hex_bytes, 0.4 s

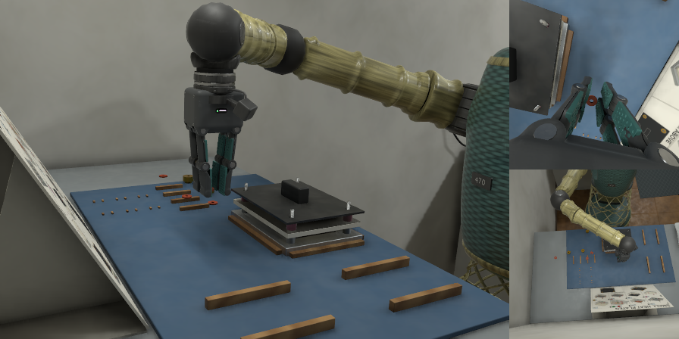R -60 231 827, -1 100 -1, -89 -1 -47, 19. Base. Camera 342, 1 24 97, 100 -3 0

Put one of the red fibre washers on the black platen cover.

60240E7FD800800800DD3800800800
